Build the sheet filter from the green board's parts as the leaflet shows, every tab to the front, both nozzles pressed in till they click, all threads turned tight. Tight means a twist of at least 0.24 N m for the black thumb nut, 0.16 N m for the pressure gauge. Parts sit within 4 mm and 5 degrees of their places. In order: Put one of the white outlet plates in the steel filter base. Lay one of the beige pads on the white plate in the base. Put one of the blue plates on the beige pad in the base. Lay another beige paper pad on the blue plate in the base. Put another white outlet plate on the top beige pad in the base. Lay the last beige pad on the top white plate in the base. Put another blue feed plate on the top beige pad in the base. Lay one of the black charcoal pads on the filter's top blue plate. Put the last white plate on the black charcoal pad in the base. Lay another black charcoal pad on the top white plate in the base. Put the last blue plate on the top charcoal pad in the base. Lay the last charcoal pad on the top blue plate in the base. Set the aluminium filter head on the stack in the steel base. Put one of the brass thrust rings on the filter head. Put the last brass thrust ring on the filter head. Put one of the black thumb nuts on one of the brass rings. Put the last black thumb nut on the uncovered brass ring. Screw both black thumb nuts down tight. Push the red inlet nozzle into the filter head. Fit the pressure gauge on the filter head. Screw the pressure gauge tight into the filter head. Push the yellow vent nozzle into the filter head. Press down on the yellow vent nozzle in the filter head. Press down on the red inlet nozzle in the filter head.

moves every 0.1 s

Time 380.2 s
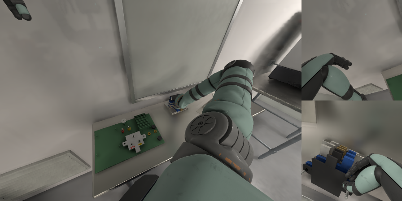C540 R554634402505524597499597476009t513529604i518550605m504550605e581541339 L437500319500600500572500431081t513510603i518411604m503410605e431489238 E454541

R500496489t500499500m500501500
R500497493t500498500i500502500
hold
Rm500501500
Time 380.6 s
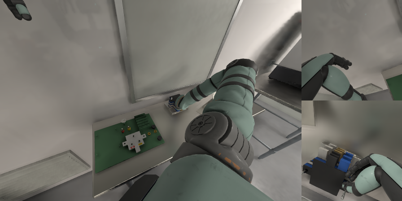C540 R554634399505524597499597476012t513527604i518552605m504551605e582540338 L436500319500600500572500431081t513510603i518411604m503410605e432489238 E454541

hold
hold
R496493495499502501500t500499501
R490487490498505503500
R478480483497511509500
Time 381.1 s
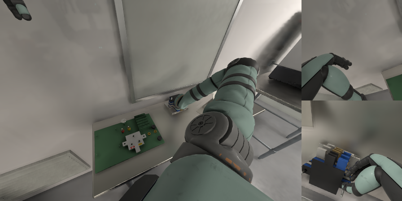C540 R552631397508525596496597475013t513526605i518552605m504552605e582539337 L436500319500600500572500431081t513510603i518411604m503410605e431489238 E454541

R466475478495516514500t500497500i500503500m500503500
R460474475494519515500t500492500i500509500m500509500
R459475476494521516500t500486500i500514500m500514500
R458477476494521517500t500483500i500517500m500516500
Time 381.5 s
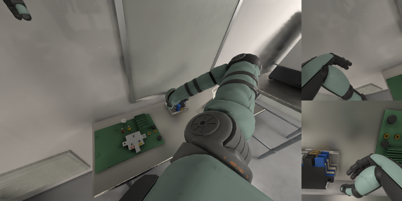C540 R536621387527537589467590473028t513519605i518560605m504560605e581536338 L436500319500600500572500431081t513510603i518411604m503410605e432489239 E454541

R458478477493521517500t500482500i500518500m500518500e487497509
R458478477493521517500t500481500i500518500m500519500e486498510
R458477477494522517500t500482499i500514500m500519500
R458478476493522518500t500486498i500509499m500514500
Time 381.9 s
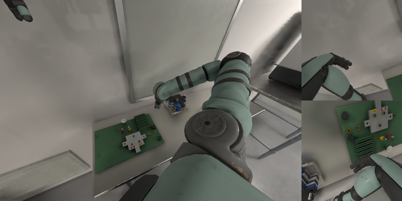C540 R518613377542554573437575480073t513497605i518582606m504582605e576536342 L437500319500600500572500431081t513510603i518411604m503410605e431489238 E454541

R458479477493521518500i500507499
R458479477494521518500t500497499
R459479477494522517500
R459480478493522517500
